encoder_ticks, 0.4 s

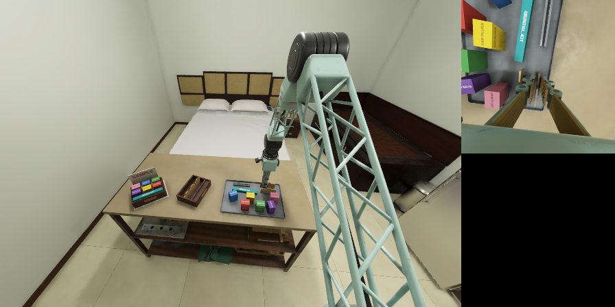R joints -3 53 104 0 23 -85, 795 44 856, 0 0 -100, 100 -3 0, 17. Torso joints 223. Camera 66 217 1665, 79 7 -61, 8 -100 0
2010,2647,3236,2047,2312,1085,17,223

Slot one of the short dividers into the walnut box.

2010,2649,3237,2047,2308,1085,0,223
